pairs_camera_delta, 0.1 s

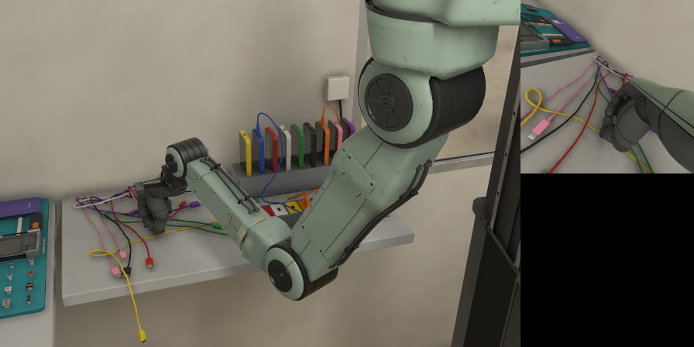R -249 130 1383, -10 91 41, -52 -40 76, 0, tips 23 47 128, 25 65 129, 8 52 83, -14 49 73. Camera 1612, -1 -88 -47

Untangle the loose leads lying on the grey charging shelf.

position x=-1 y=-1 z=-1 grip=+7 thumb thumb_x=+0 thumb_y=-10 thumb_z=+1 index index_x=-2 index_y=+10 index_z=+1 middle middle_x=+0 middle_y=+0 middle_z=+7 ring ring_x=+0 ring_y=-1 ring_z=+7
